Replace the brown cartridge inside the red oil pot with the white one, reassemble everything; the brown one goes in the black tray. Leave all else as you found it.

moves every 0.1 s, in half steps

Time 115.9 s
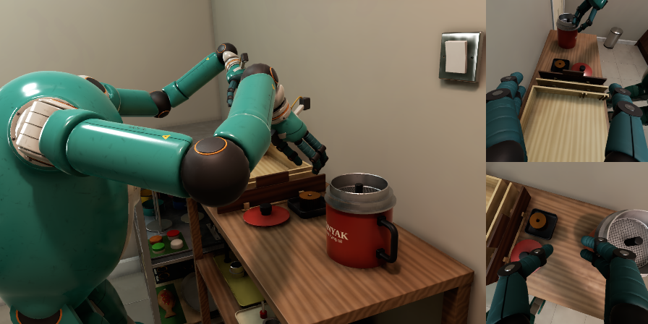C518 R527571475542584535565499424042t500470645i512529647m488528647e486540384 L503545564532556424408499461126t500575645i512426647m488426647e420552611

R444560556506482495500
R446560557505482496500
R446560557505482496500
R447560555506482495500
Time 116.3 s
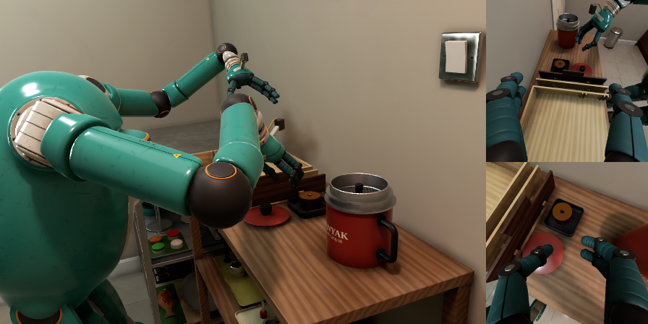C518 R515584488540581544575500433042t500470645i512529647m488529647e486550388 L503545564532556424408499461126t500575645i512426647m488426647e420552611

R445560554506482495500e496546522
R448558551505482496500e497544525
R459546542504486498500e496538522
R470534530504490498500e495530516
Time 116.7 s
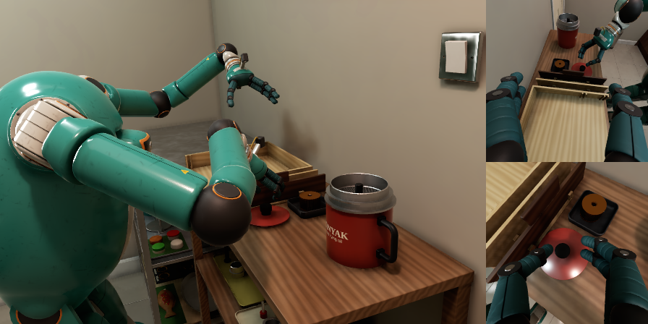C518 R504595498536578551582500442042t500470645i512529647m488529647e485560393 L503545564532556424408499461126t500575645i512426647m488426647e420552611

R485516517
hold
hold
hold
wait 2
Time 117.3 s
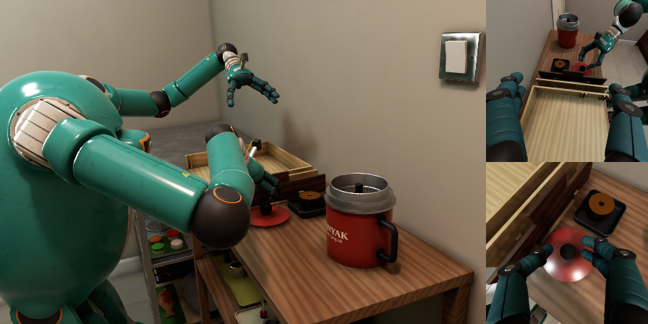C518 R503596499536577552582500443042t500470645i512529647m488529647e485562395 L503545564532556424408499461126t500575645i512426647m488426647e420552611

R498516499
R498534499
R500540500
R500536500
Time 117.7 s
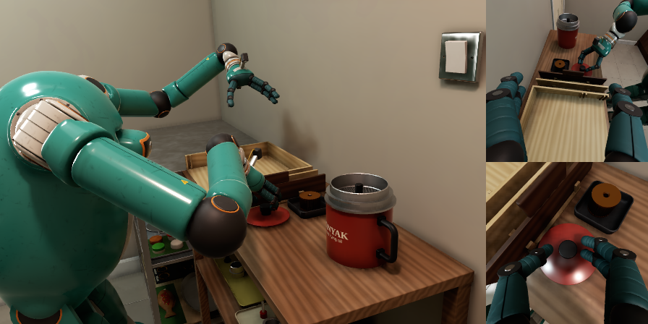C518 R503602499536577552582500443042t500470645i512529647m488529647e483565394 L503545564532556424408499461126t500575645i512426647m488426647e420552611

R500530500
R500524500498500499500
hold
R498506499499500502500
hold
